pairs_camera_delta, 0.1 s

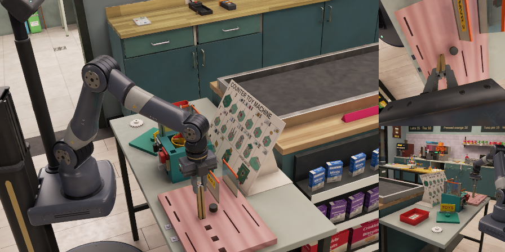R 33 199 1421, 7 86 50, 93 -24 27, 19. Base. Camera 1805, -7 -87 -50

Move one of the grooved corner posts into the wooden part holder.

position x=+0 y=+3 z=+1 rotation rx=+0.0 ry=+0.1 rz=-0.1 grip=-19 | base forward=+0 left=+0 turn_left=+0.0
